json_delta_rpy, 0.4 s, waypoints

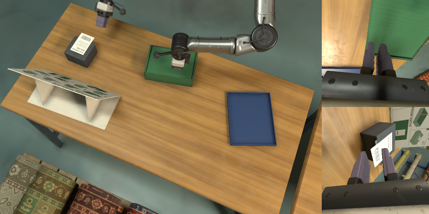R 404 -359 138, 78 2 -63, 63 4 78, 25. L 465 91 154, 0 0 -100, -97 -26 0, 9. Base. Camera 1174 362 1449, -35 -18 -92, -44 90 -1

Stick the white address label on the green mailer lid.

{"right": {"position": {"x": 3.2, "y": -59.4, "z": 3.3}, "rotation": {"roll": 1.1, "pitch": -8.6, "yaw": -1.4}}, "left": {"position": {"x": -0.4, "y": -0.2, "z": -0.7}, "rotation": {"roll": 0.1, "pitch": 0.1, "yaw": -0.1}, "grip": 0.10}}
